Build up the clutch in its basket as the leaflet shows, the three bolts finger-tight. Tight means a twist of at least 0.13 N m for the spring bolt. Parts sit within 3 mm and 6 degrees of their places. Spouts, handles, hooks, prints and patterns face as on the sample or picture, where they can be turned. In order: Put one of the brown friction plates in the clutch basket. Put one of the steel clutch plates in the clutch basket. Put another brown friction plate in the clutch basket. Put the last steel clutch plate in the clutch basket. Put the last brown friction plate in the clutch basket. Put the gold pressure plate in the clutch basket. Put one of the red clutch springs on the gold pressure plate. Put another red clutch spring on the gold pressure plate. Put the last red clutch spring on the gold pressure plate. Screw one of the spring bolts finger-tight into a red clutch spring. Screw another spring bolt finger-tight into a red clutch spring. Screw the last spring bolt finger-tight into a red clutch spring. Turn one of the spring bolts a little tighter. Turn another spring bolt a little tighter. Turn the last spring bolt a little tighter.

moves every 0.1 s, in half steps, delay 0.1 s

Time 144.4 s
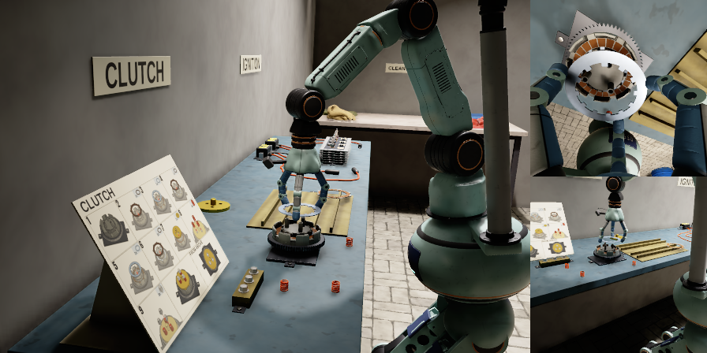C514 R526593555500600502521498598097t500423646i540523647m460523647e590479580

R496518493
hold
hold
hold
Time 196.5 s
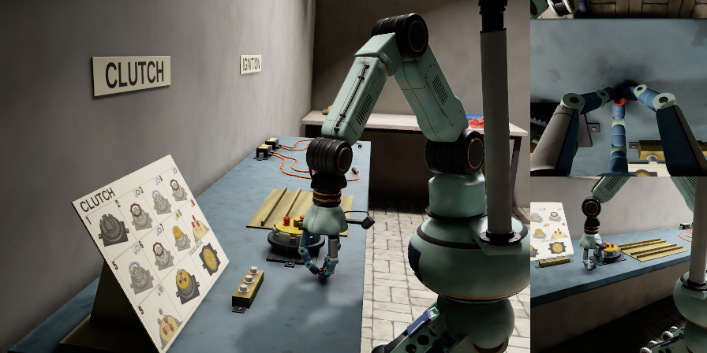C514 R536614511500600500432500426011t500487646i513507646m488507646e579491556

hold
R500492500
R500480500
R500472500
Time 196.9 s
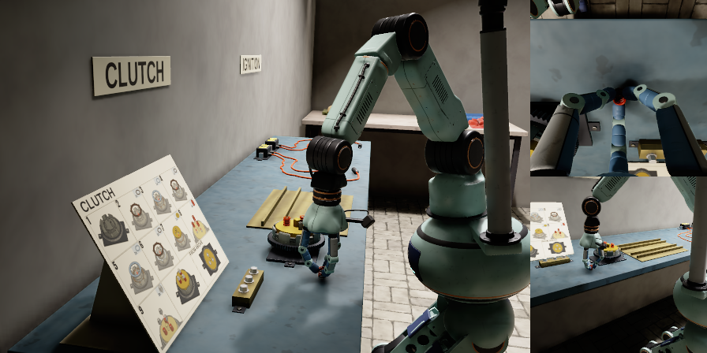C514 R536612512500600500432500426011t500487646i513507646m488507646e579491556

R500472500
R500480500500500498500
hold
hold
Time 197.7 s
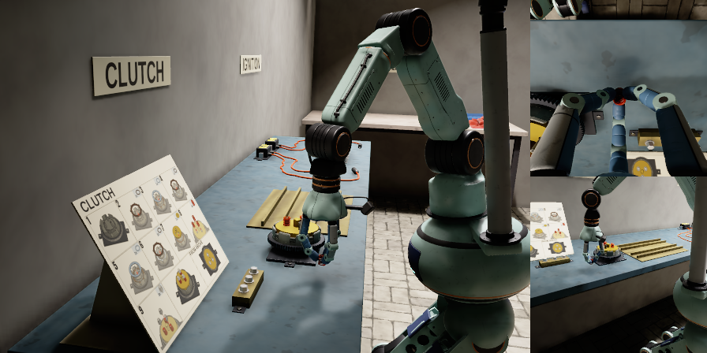C514 R536604514500600500432500426011t500487646i513507646m488507646e583487561

R487438546
R480438559
R477444571500500500500
R475458578
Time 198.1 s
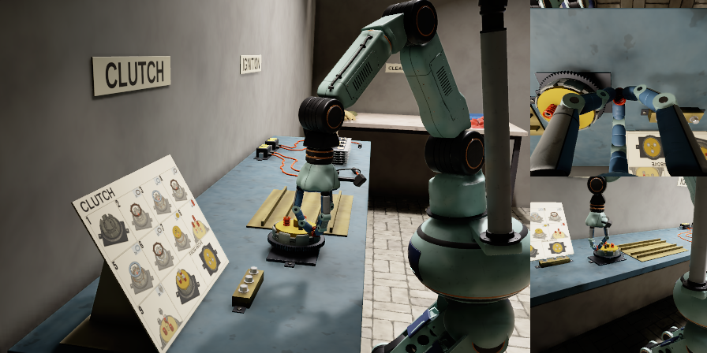C514 R532591527500600500432500426011t500487646i513507646m488507646e588481571

R477476579
R479494571
R482506557
R489518537
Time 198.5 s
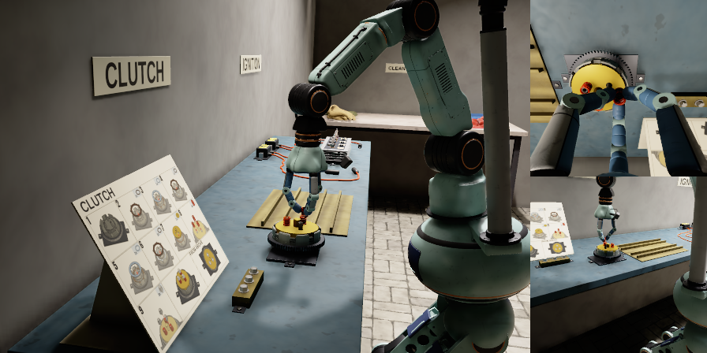C514 R528588541500600500433500426011t500487646i513507646m488507646e590479576

R494524517
R499516504
R500506500
hold
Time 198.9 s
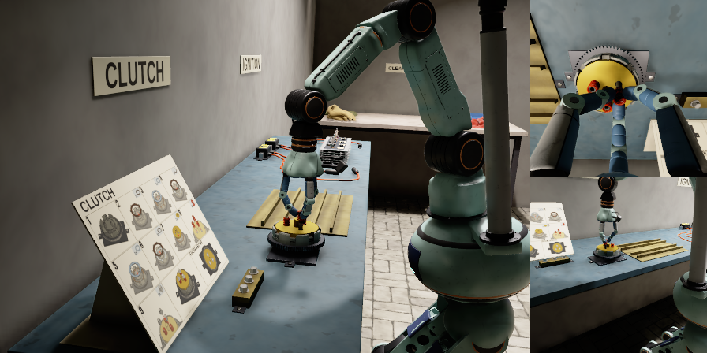C514 R527592544500600500433500426011t500487646i513507646m488507646e589480577

hold
R500506500
R500512502
R500514502
R500514500500500502500i485492491m514491491
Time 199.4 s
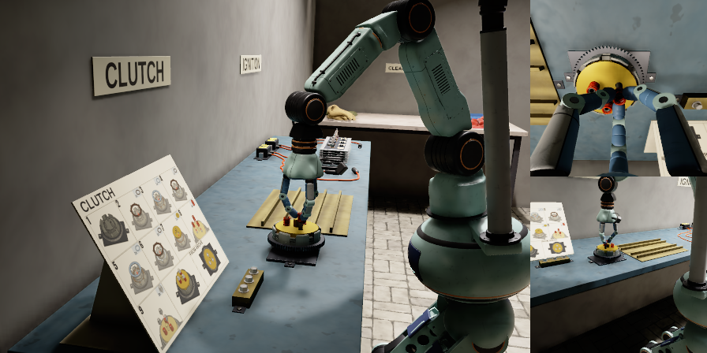C514 R527593544500600500433500426011t500487646i513507646m488507646e588480577

hold
hold
hold
R500508500
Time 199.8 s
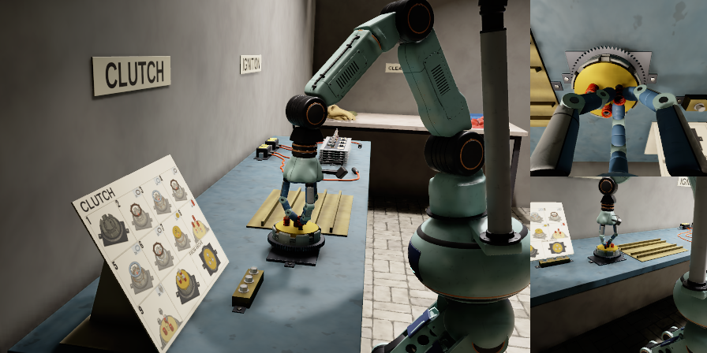C514 R527595544499600500433500426011t500487646i513507646m488507646e587480576

R500516500
R500518500
R500514500
hold
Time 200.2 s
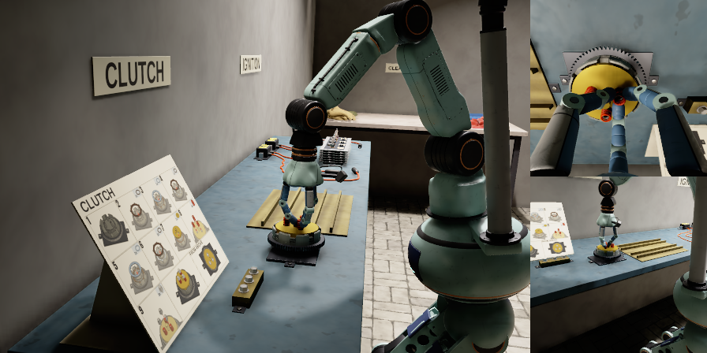C514 R527597544499600500433500426011t500487646i513507646m488507646e586481576

hold
Rt500509496i489493494m511494494
Rt500503498i496498498m504498498
Rt500499500i501500500m499500500
Rt500497500i503502500m497501500
Rt500495500i504502500m496502500
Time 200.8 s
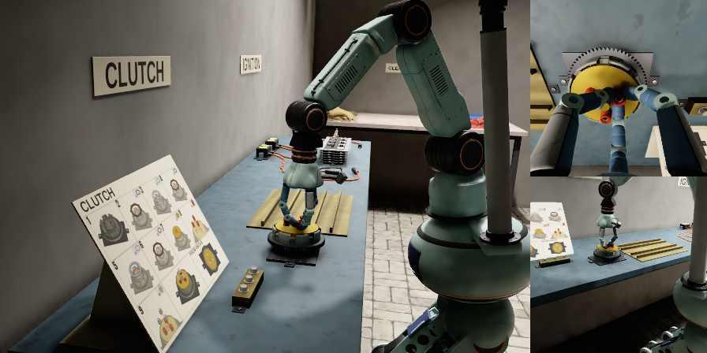C514 R527598544499600500433499426014t500486646i514508646m486508646e586481576

R500502500t500491500i507504500m493504500
Rm495504500
Ri503502501
R500496500
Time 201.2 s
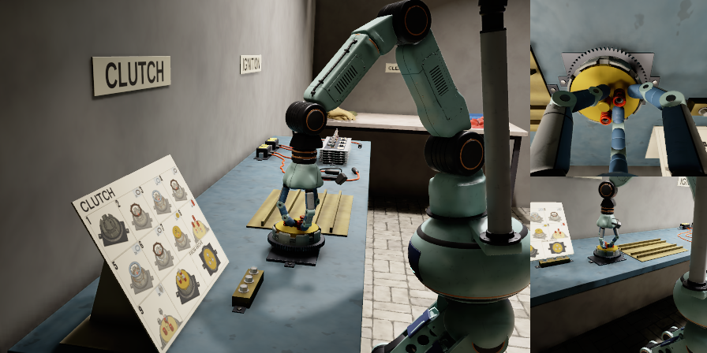C514 R527598544499600500433500426029t500478646i520512646m481511646e585481576

R500482500
R497466497500496500500
R486466480500484500500
R472474461500472498500
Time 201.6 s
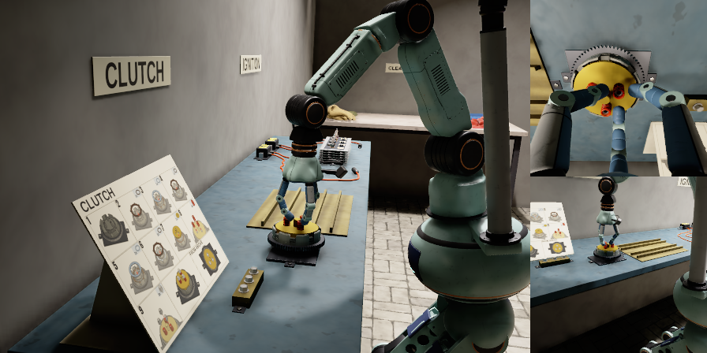C514 R525593543499600500436499423030t500477646i520512647m480512646e587480576

R463486446500464498500
R460496441500462500500
R460500443500462500500
R460500441498462500500
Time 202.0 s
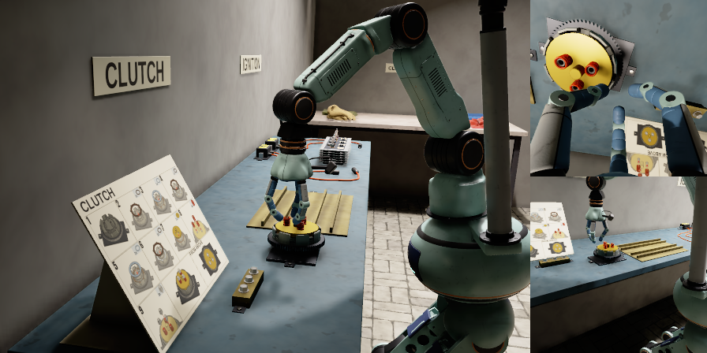C514 R518591532500600500457500410030t500477646i520512647m480512646e582484571

R460502441498462500500
R462502444500464500500
R462504444500464502500
R462508444498462501500
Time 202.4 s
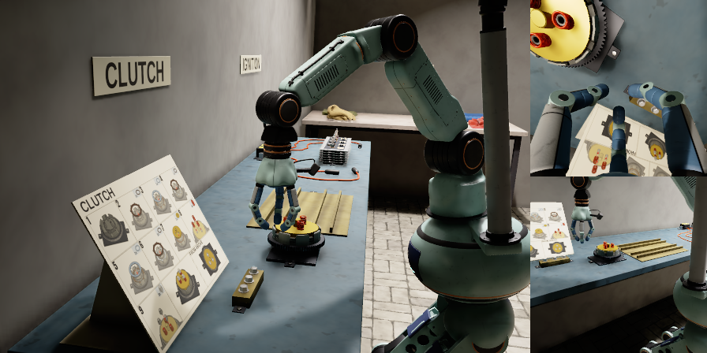C514 R509591520501600500484500401030t500477646i520512647m480512646e575491564

R462520446500462500500
R465530449500464500500
R471538456498466501500
R479542468498468501500
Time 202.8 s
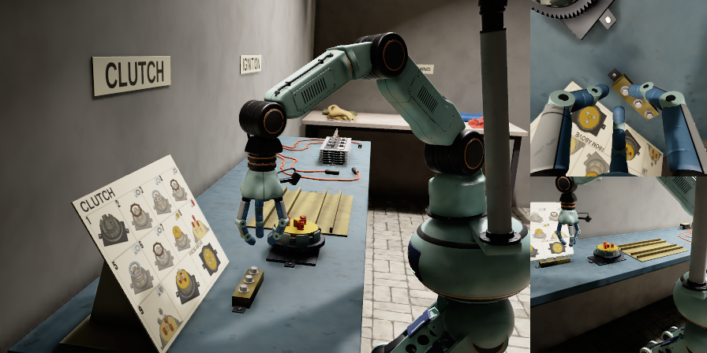C514 R501596508501600500512500401030t500477646i520512647m480512646e568502555

R484538480500476500500
R489530485500482500500
R496516493
R499504498500498502500
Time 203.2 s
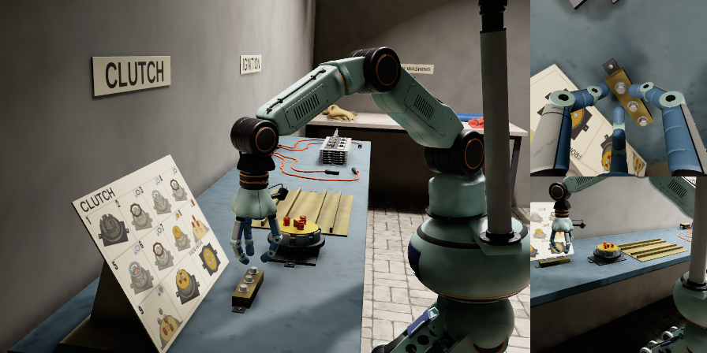C514 R498603503501600500529500404030t500477646i520512647m480512646e563510550

hold
hold
R502514499
R503530495500502500500
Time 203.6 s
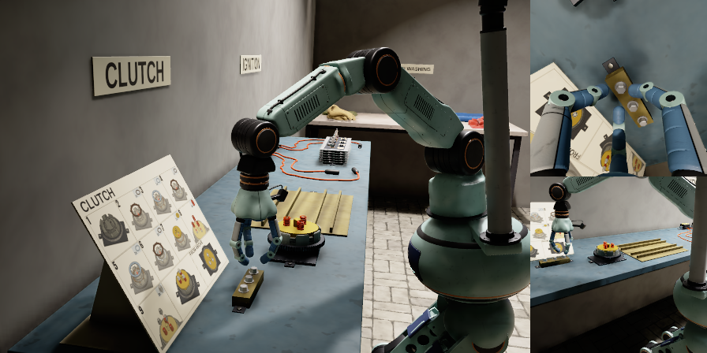C514 R498603503500600500529500404030t500477646i520512647m480512646e563510550

R503532495
R502524499
R500512500
hold
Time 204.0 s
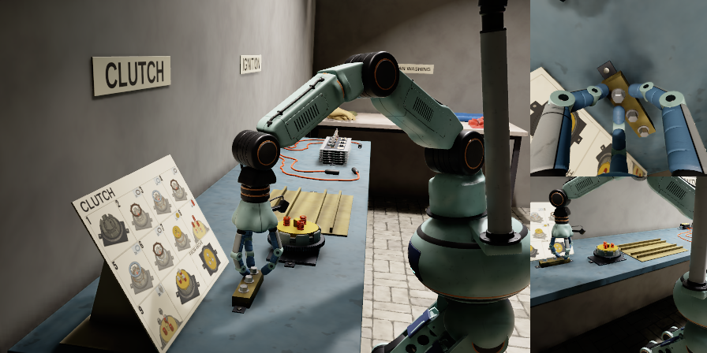C514 R499609503500600500529500404030t500477646i520512647m480512646e562512549

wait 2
Rt500504500i496497500m503498500
hold
Rt500504500i496497500
Rt500504500i495497500m503498500
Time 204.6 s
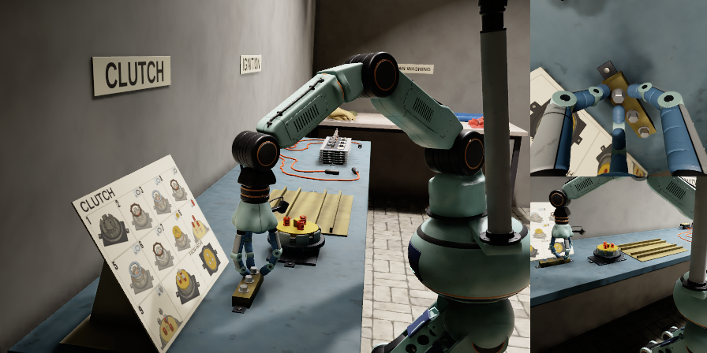C514 R499609502500600500529500404025t500479646i518510647m482511646e562512549

Rt500504501i499500500m503498501
R500500500t500504500m503498500
Rt500505500i500500499m504498500
Rt500505500m505497500
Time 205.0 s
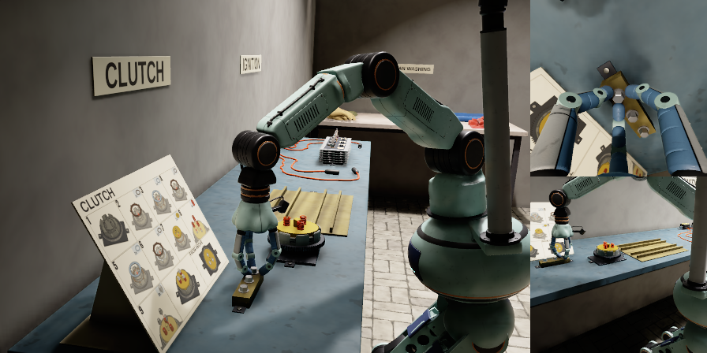C514 R499609502500600500529500404019t500484647i516509647m485509647e562512549

Rt500505500
Rt500499500m504497500
Rt500503498i497498499m503498498
Rt500506497i493496497m507496496
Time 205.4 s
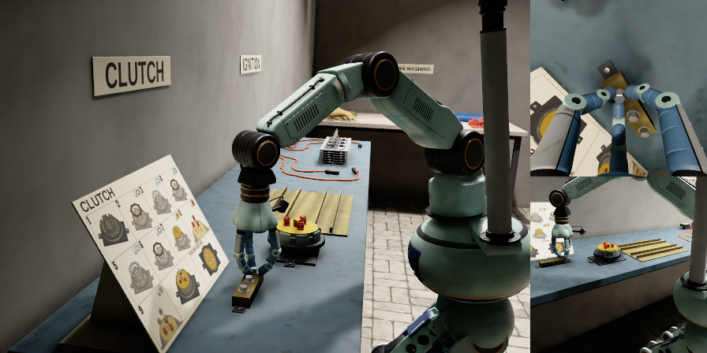C514 R499609503500600500529500404014t500487647i516509646m489507647e562512549

Rt500507497
Rt500504498i497498499m503498498
R502496500t500504498m504497498
R502490500t500505498m504497497
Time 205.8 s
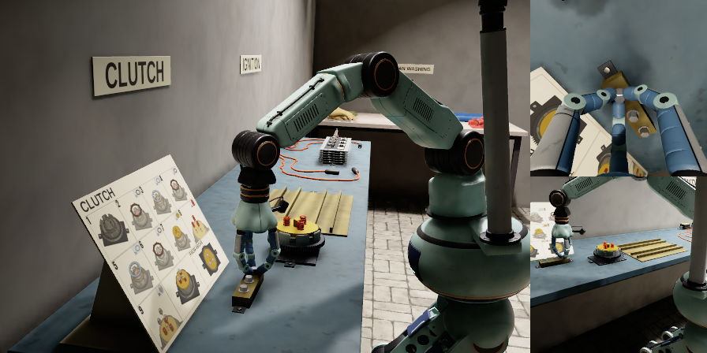C514 R499609503500600500529500404010t500488646i513508645m489507646e562512549

R500482500i497498498
R500478498
R500480498
R500480500
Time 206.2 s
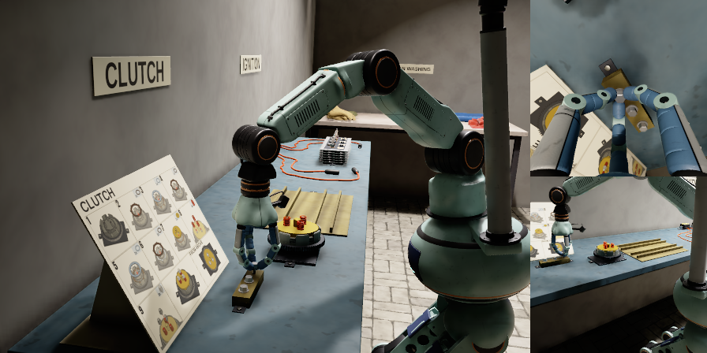C514 R499606502500600500529500404010t500489646i513508646m490507646e563511550

R500484500
hold
hold
hold
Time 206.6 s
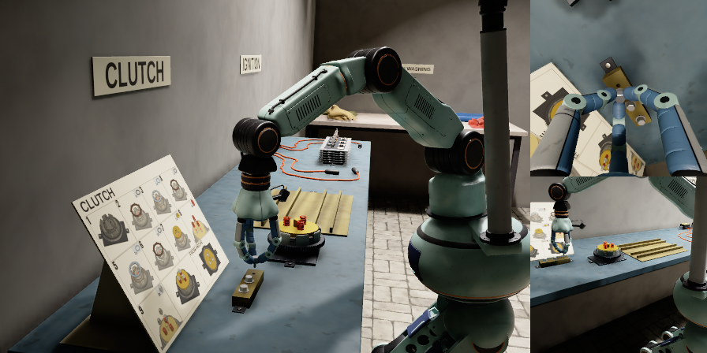C514 R499603502500600500529500404010t500489646i513508645m490507646e563510550

R508488518500486500500
R518476535500472500500
R526468545498466500500
R528468548500464500500
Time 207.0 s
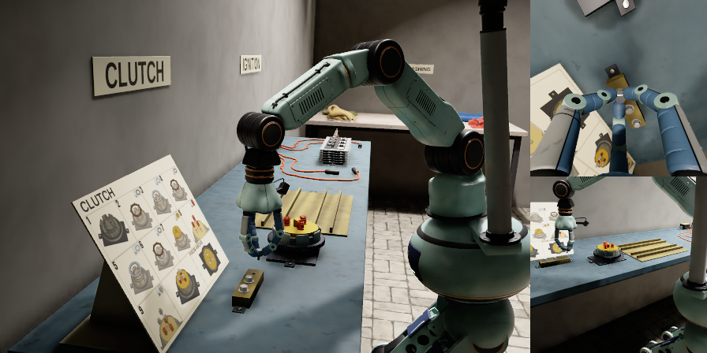C514 R502600507500600500541500409010t500489646i513508645m489507646e565506553

R526468547500462500500t500504498i497497498m503496498
R526468547500462498500
R527468550500462498500
R527470550500462500500
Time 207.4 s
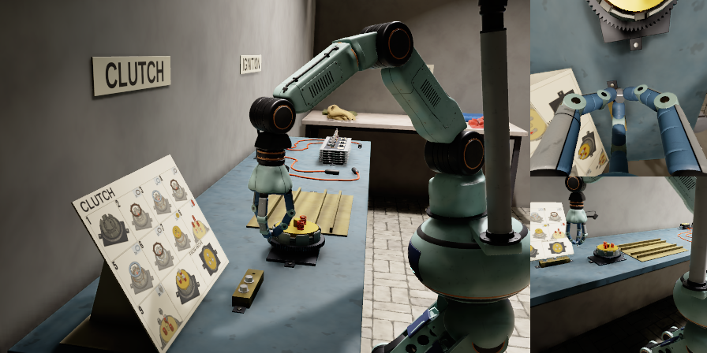C514 R508593518500600499565500424010t500488646i513508645m489506646e572495560

R529474550500462500500m504496498
R529478550502462499500i497497499
R529482552502462499500
R530486554500462500500
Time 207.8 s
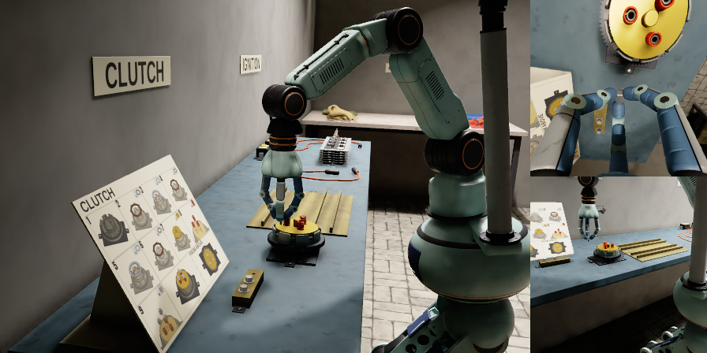C514 R514587529500600500585500447010t500488646i513508645m489506646e579487568

R530490554500462500500
R532492555500462498500
R530494554500462498500
R530494554500462500500
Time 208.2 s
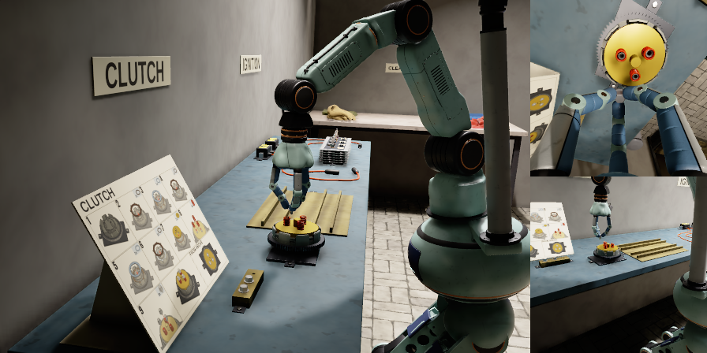C514 R522585543500600499597500477010t500488646i513507646m489506646e588480577

R530498554500462500500
R529506550500464498500
R520518536502478499500
R512524519502490500500
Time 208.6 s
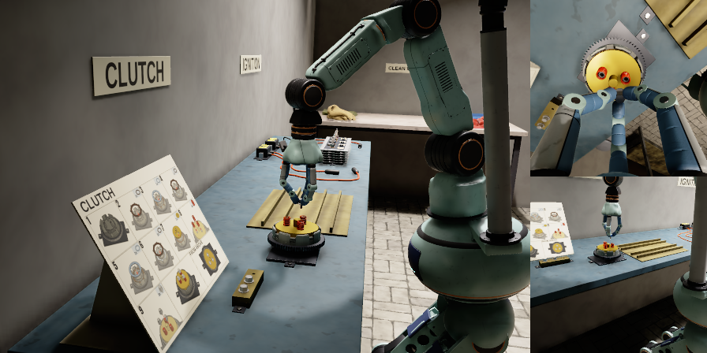C514 R527586552500600499600500500010t500488646i513507646m489506646e593477581

R504518507
Rm503497498
hold
hold
R502506500
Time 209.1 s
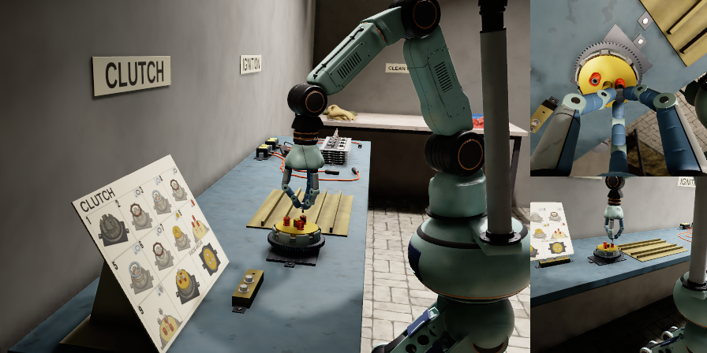C514 R528589554500600500600500502010t500488646i513507646m489506646e593477581

R504512501
R502514500500498500500
R502514500
R500512500
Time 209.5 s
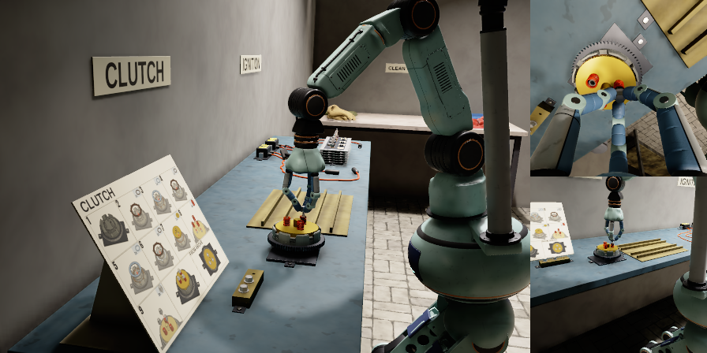C514 R529592554500600500600500503010t500488646i513507646m489506646e592477581

R500512500
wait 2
Rt500506497i497496497m504497498
hold
R500502500500504500500i496496497m505496498
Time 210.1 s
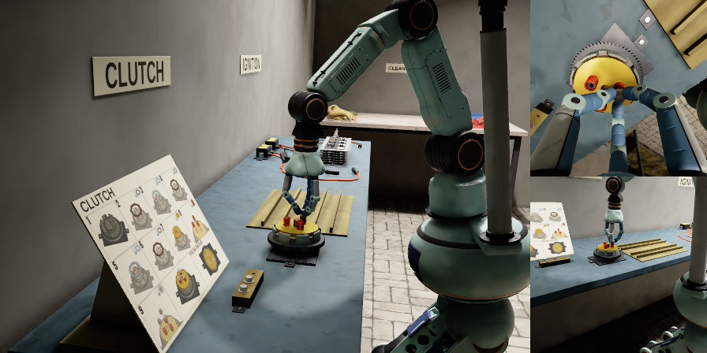C514 R529593554500600500600500503010t500488646i513507645m489506646e591478581

R500502500500530500500t500507497i495496497
R500502502500560500500
R500502502500584500500
R500502502502600500500m505495497
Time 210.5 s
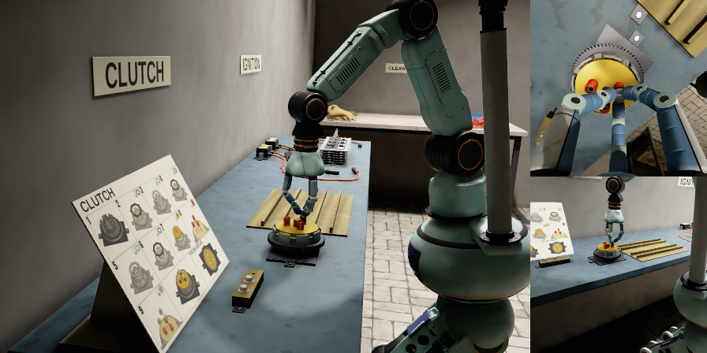C514 R529593554500600500596500473010t500488646i513506645m489506646e591478581

R501502502502604500500
R501502502500606500500
R501502502500606500500
R501502502500604498500
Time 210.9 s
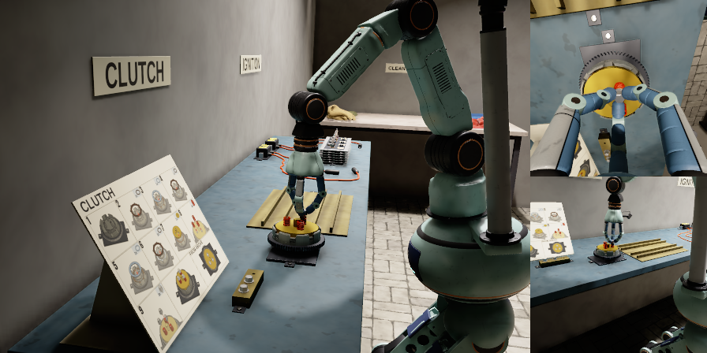C514 R528593554500600500558500418010t500488646i513506645m489506646e591478581

R502502500500606498500i495497498
R502502500502606500500
R502502500502606500500
R502502500500604500500
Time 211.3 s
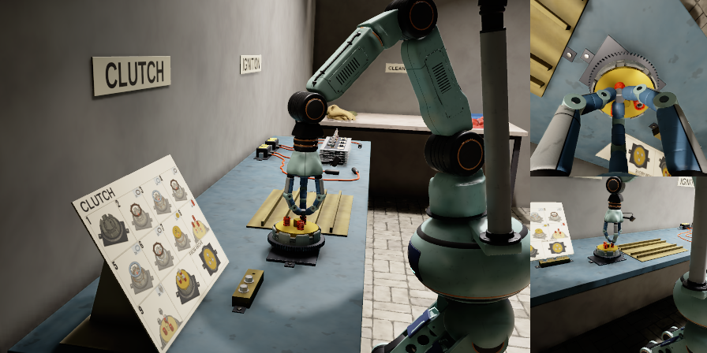C514 R529593555500600500482500402010t500488646i513506645m489506646e591478581

R502502500500606500500
R502500500500606500500
R502500500500604500500
R502502499500604500500
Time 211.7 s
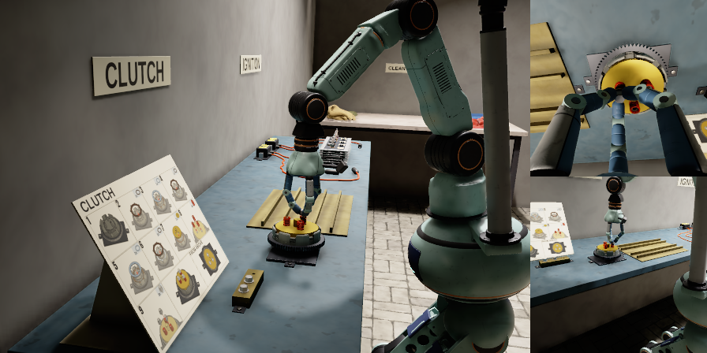C514 R529593555500600500418500443009t500488646i513506645m489506646e591478581

R502502499500606500500i494498497
R500500498500604500500
R500500498500602500500
R500502500500604500500
